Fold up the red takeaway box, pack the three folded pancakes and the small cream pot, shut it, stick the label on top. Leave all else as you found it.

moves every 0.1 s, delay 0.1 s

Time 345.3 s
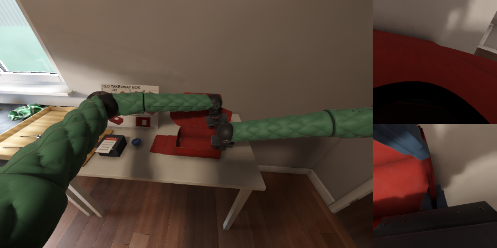C538 R546650388506590542599498490009e652555325 L547638404526596497596473490000e413569371 E505538

R501501498 L451475493503500516500
Re493501507 L440483492502501516500e478472496
L437490494501500513500e471480493
L439495498500500507500e462492489
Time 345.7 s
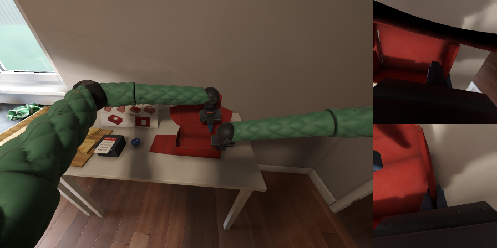C539 R546650386506591542599498489009e652555322 L529630401508600499599492489000e404556367 E505538

L440499501e455499485
L438501501500500500500e451502482
L439499501500500499500e452503479
L438499501499500498500e451504476
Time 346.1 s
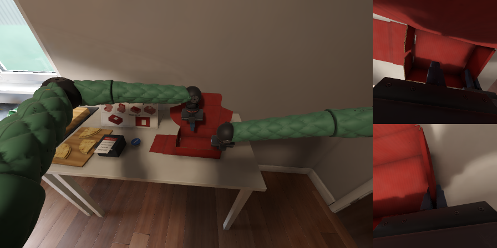C539 R546650386506591542599498489009e653555322 L504629401503600500599497490000e384553361 E505538

L441499500e455505475
L440500501500500499500e456504473
L441501501500500498500e459504472
L443508501
